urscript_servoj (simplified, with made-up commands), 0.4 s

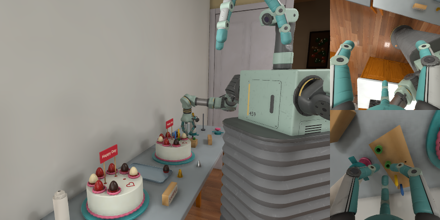R joints -54 53 66 85 -154 114 108, 74 -739 82, -6 -8 -100, 99 -9 -5, 28, tips 0 -22 146, 19 11 146, -19 11 147. L joints 149 39 -109 87 -104 147 -99, 382 244 582, 0 0 -100, 0 -100 0, 142, tips 0 82 147, 71 -41 147, -71 -41 147. Torso joints 454. Base. Camera 667 632 522, -29 -94 -18, -95 30 -2
right: servoj([-0.9464, 0.9235, 1.1483, 1.4775, -2.6952, 1.9912, 1.8930])
right: rq_move(206)
right: set_thumb([0.000, -0.022, 0.146])
right: set_index([0.019, 0.011, 0.146])
right: set_middle([-0.019, 0.011, 0.147])
left: servoj([2.6057, 0.6777, -1.8949, 1.5268, -1.8199, 2.5617, -1.7296])
left: rq_move(0)
left: set_thumb([0.000, 0.082, 0.147])
left: set_index([0.071, -0.041, 0.147])
left: set_middle([-0.071, -0.041, 0.147])
set_torso([0.454])
set_base([0.000, 0.000, 0.0000])

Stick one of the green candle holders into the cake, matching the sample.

right: servoj([-0.9223, 0.9218, 1.1174, 1.4837, -2.7022, 1.9822, 1.9133])
set_base([0.000, 0.000, 0.0001])
